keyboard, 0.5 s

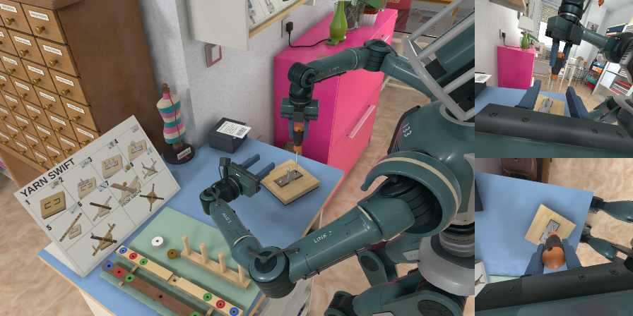R 152 706 952, 0 100 0, 98 0 -22, 33. L 35 728 849, 71 -2 71, 71 0 -71, 50. Base. Camera 909, -4 64 77, 100 6 0

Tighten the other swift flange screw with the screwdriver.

R> r9 e13 x33
